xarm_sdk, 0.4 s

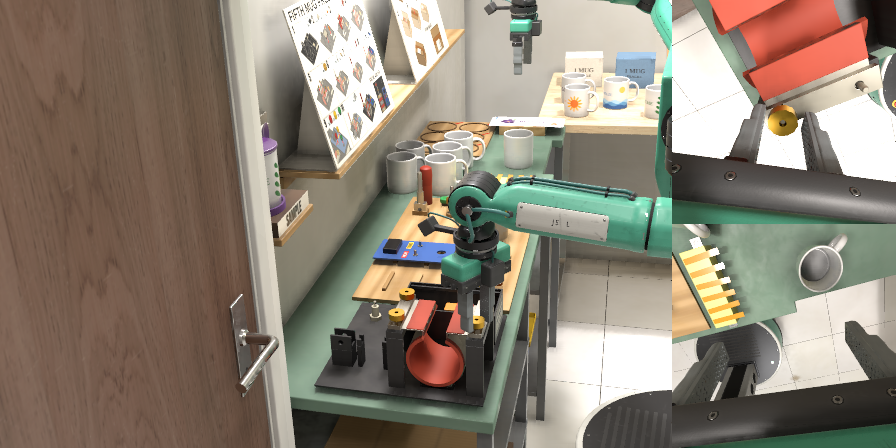R 517 -397 306, 0 0 -100, 0 -100 0, 110. L 374 658 146, 0 -1 -100, -49 -87 1, 34. Base. Camera 69 1851 849, 38 -84 -39, -92 -38 -7
right.set_servo_cartesian([516.7, -396.5, 306.4, -180.0, 0.1, 0.0])
right.set_gripper_position(850)
left.set_servo_cartesian([374.4, 657.6, 146.1, 179.6, -0.3, -29.0])
left.set_gripper_position(266)
base.move(0.0, 0.0, 0.0)

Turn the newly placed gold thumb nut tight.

right.set_servo_cartesian([516.5, -396.5, 306.8, -180.0, 0.0, 0.0])
left.set_servo_cartesian([374.0, 658.1, 146.5, 179.5, -0.3, -28.0])
left.set_gripper_position(212)
base.move(0.0, 0.1, 0.0)
